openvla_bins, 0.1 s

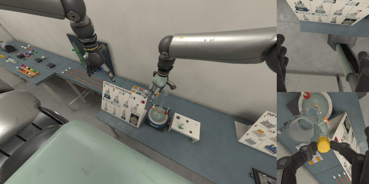R 123 2 594, -3 66 75, -77 46 -44, 17, tips 0 -17 144, 23 79 145, 0 17 145, -23 88 141. L -204 -93 518, 0 64 77, 90 33 -28, 126, tips 0 76 145, 23 -74 147, 0 -74 147, -23 -74 147. Base. Camera 829, 0 -64 -77

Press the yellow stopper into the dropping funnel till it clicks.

128 129 130 128 128 128 4 128 128 128 128 128 128 128 128 128 128 128 128 128 128 128 128 128 128 255 128 128 128 128 128 128 128 128 128 128 128 128 128 128 128
